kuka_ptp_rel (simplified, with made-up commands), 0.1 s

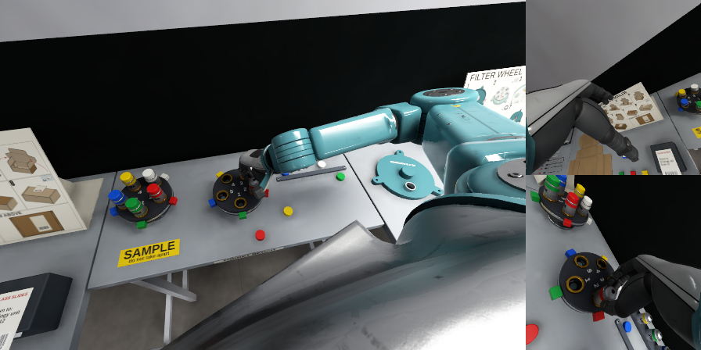R joints 62 58 -84 135 28 -74 73, 390 -184 121, -1 0 -100, 99 16 -1, 30, tips 14 24 124, 24 69 125, 7 69 126. L joints 108 58 -49 97 80 -112 33, 446 351 529, 0 0 -100, -100 0 0, 96, tips 15 12 123, 21 -106 124, 4 -106 125. Torso joints 391. Base. Head -31 54. Camera 105 -38 588, 51 -31 -81, -52 -85 0

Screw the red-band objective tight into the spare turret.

R: PTP_REL {A1 5.30, A2 1.45, A3 -4.95, A4 -2.48, A5 7.25, A6 8.46, A7 -12.02}
R: GRIP(37.4)
